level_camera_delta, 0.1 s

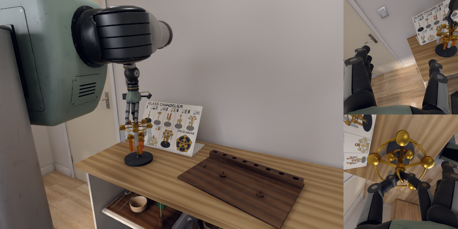R -203 298 1043, 0 100 -1, -3 -1 -100, 0, tips 0 -8 144, 23 90 138, 0 6 146, -23 91 138. L -613 128 1000, 49 38 78, 65 43 -62, 126, tips 0 76 145, 23 -74 147, 0 -74 147, -23 -74 147. Base. Camera 1345, -1 26 96, 100 3 0

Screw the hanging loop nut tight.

R501501501500552500500t500509496i500494503m500485493r500497502 L500500500 B500500500
